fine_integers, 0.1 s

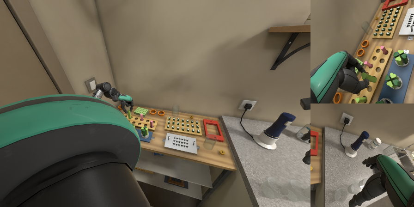R 561 -92 300, 0 0 -100, 100 0 0, 96, tips 15 -12 123, 21 106 124, 4 106 125, -13 107 122, -28 104 102. L 264 605 180, 0 0 -100, -100 2 0, 8, tips 15 -29 124, 16 -59 126, 6 -44 67, -10 -41 60, -21 -41 54. Base. Head 51 34. Camera 58 69 611, 52 64 -57, 78 -63 0
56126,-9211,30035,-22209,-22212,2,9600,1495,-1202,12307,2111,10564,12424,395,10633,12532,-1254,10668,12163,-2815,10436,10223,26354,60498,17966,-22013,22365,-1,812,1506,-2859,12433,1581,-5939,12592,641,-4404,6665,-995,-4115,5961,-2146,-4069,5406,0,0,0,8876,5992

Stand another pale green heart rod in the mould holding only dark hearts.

56176,-9247,30010,-22215,-22213,3,9600,1492,-1200,12307,2112,10562,12425,393,10631,12533,-1256,10666,12164,-2816,10434,10224,21247,63396,17782,-24613,19545,43,0,1586,-3669,12268,1642,-5273,12391,633,-4396,6644,-1005,-4128,5933,-2109,-4046,5432,5,0,2,8862,5995
